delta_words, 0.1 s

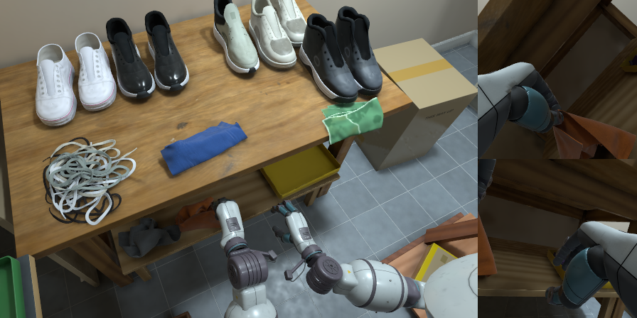R 146 1047 452, -43 73 53, 0 -59 81, 44, tips 21 26 153, 30 90 154, 6 90 154. L -55 949 435, -42 76 49, 13 58 -80, 0, tips 22 -58 152, 24 -75 154, 9 -56 79. Base. Camera 1495, 1 83 56, 100 -1 0

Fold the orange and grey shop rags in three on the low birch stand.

R right 2 down 2 near 1 tipaway 1 cw 6 tipleft 5 open 1t500500500m499501500 L right 8 up 2 away 2 tipnear 1 cw 1 tipleft 3t501492497i502510497m500500500 B500500500
